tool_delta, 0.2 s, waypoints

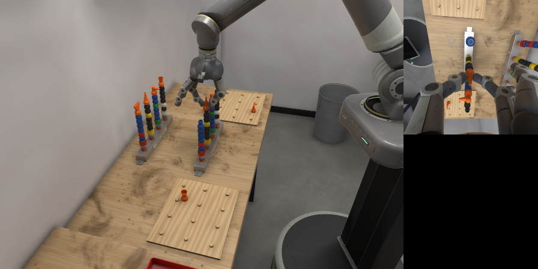R 1 603 1012, -4 100 1, -96 -4 28, 10, tips 0 -20 175, 30 95 176, 0 14 177, -30 97 176. Base. Camera 840, -1 60 80, 100 2 0

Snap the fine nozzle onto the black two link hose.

R501499511500500500490t500506498i500500500m500492497r500500500 B500500500
